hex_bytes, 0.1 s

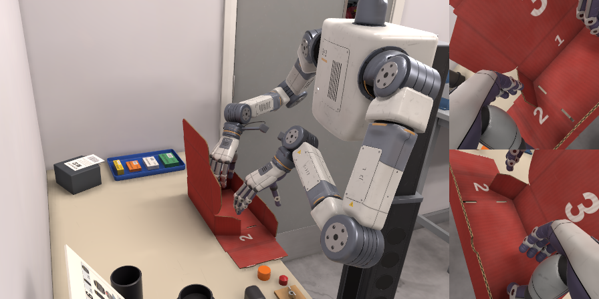R 31 628 1160, 0 100 -1, -42 -1 -91, 47, tips 15 16 124, 21 78 126, 4 78 126, -13 78 121, -28 80 109. L 118 604 973, 4 100 2, 99 -4 15, 96, tips 15 12 123, 21 -105 124, 4 -106 125, -12 -107 122, -28 -103 103. Base. Camera 710, 2 41 91, 100 -4 0

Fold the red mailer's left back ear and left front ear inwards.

7FA81B81C80B7FB7F98208008008008008008008008008008008008008008008007CF8147FD7F68017CA000800800800800800800800800800800800800800800800800800800
